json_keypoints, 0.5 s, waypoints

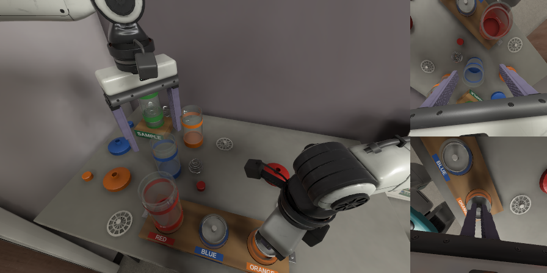R 266 -134 81, 0 0 -100, 71 -71 0, 11. L 437 136 224, -1 0 -100, -65 76 0, 100. Base. Head 3 45. Camera 151 5 513, 70 4 -71, 5 -100 0
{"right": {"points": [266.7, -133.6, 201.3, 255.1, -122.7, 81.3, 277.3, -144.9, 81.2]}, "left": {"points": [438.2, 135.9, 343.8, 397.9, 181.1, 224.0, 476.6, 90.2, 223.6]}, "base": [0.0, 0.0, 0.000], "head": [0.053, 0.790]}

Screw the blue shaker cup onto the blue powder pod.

{"right": {"points": [266.8, -133.8, 201.3, 259.3, -126.8, 81.4, 273.4, -141.0, 81.3]}, "left": {"points": [482.8, 145.3, 302.6, 422.3, 147.0, 182.8, 542.5, 142.8, 182.4]}, "base": [-0.1, 0.0, 0.000]}
